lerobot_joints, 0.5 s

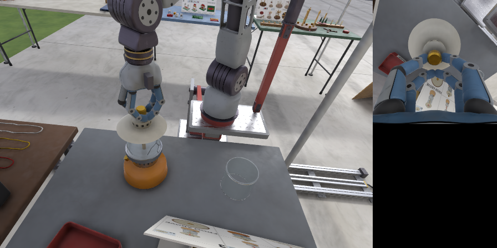R joints 38 3 114 0 63 -165, 627 -257 279, 0 0 -100, -60 80 0, 21, tips 18 -19 146, 18 18 146, -18 6 142, -18 -6 142. Torso joints 346. Base. Camera 1047 -144 623, -75 0 -66, -6 99 8
{"j1.pos": 38.5, "j2.pos": 2.9, "j3.pos": 114.4, "j4.pos": -0.1, "j5.pos": 62.9, "j6.pos": -165.2, "grip.pos": 17, "thumb_x.pos": 17.8, "thumb_y.pos": -18.9, "thumb_z.pos": 146.5, "index_x.pos": 18.4, "index_y.pos": 18.5, "index_z.pos": 146.1, "middle_x.pos": -18.4, "middle_y.pos": 5.5, "middle_z.pos": 142.0, "ring_x.pos": -18.4, "ring_y.pos": -5.6, "ring_z.pos": 142.1, "t1.pos": 345.7, "forward.pos": 0.0, "left.pos": 0.0, "turn_left.pos": 0.0}

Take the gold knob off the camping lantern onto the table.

{"j1.pos": 39.0, "j2.pos": 2.4, "j3.pos": 112.5, "j4.pos": 0.0, "j5.pos": 65.2, "j6.pos": -165.5, "grip.pos": 5, "thumb_x.pos": 18.0, "thumb_y.pos": -2.1, "thumb_z.pos": 139.5, "index_x.pos": 18.4, "index_y.pos": -5.8, "index_z.pos": 135.3, "middle_x.pos": -18.4, "middle_y.pos": -5.4, "middle_z.pos": 136.3, "ring_x.pos": -18.4, "ring_y.pos": 5.4, "ring_z.pos": 136.3, "t1.pos": 345.8, "forward.pos": 0.0, "left.pos": 0.1, "turn_left.pos": 0.0}
